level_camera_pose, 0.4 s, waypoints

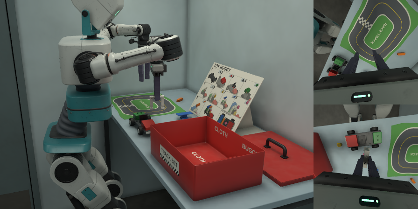R -1 444 1505, 1 100 0, -12 0 99, 17. L -70 410 1760, 0 100 0, 46 0 89, 54. Base. Camera 1375, 0 30 95, 100 1 0
R500611626501600500488500599017 L483602690500600500546500589054 B500500500

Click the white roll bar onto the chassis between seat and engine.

R482613626500600500463500593000
